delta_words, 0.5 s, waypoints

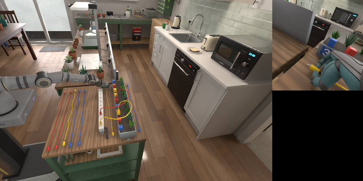R -243 784 995, -11 91 39, 96 0 27, 2, tips 15 28 90, 16 47 91, 5 36 59. Base. Camera 1595, 4 63 78, 100 -6 0

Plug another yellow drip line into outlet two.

R right 1 up 145 tipaway 0 close 2t501510496i502490495m500500496 B500500500
